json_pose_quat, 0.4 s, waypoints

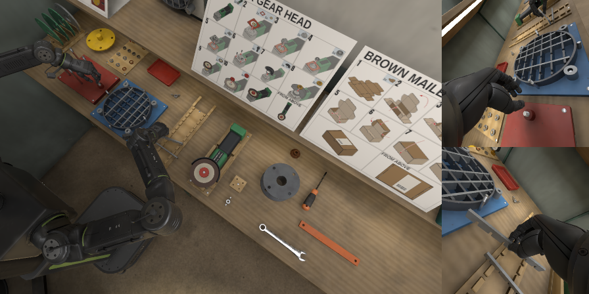R 536 -132 71, 1 0 -100, 97 23 1, 0, tips 13 34 103, 21 45 105, 6 45 105, -9 35 47, -18 35 43. L 564 267 108, 3 -3 -100, -60 80 -4, 14, tips 13 -26 105, 20 -53 106, 5 -53 105, -8 -34 55, -18 -33 50. Base. Camera 350 -560 1013, 29 18 -94, 57 -82 2
{"right": {"position": [0.536, -0.132, 0.071], "rotation": [0.004, 0.620, 0.785, 0.001], "gripper": 0.000, "thumb": [0.013, 0.034, 0.103], "index": [0.021, 0.045, 0.105], "middle": [0.006, 0.045, 0.105], "ring": [-0.009, 0.035, 0.047], "little": [-0.018, 0.035, 0.043]}, "left": {"position": [0.564, 0.267, 0.108], "rotation": [0.011, -0.318, 0.948, -0.019], "gripper": 0.014, "thumb": [0.013, -0.026, 0.105], "index": [0.020, -0.053, 0.106], "middle": [0.005, -0.053, 0.105], "ring": [-0.008, -0.034, 0.055], "little": [-0.018, -0.033, 0.050]}, "base": [0.000, 0.000, 0.000]}

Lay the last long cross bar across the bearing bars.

{"right": {"position": [0.546, -0.045, 0.102], "rotation": [0.005, 0.408, 0.913, 0.014], "thumb": [0.019, 0.069, 0.080], "index": [0.015, 0.025, 0.094], "middle": [0.003, 0.026, 0.093], "little": [-0.018, 0.034, 0.043]}, "left": {"position": [0.563, 0.267, 0.109], "gripper": 0.015, "thumb": [0.013, -0.025, 0.105], "little": [-0.017, -0.033, 0.050]}}
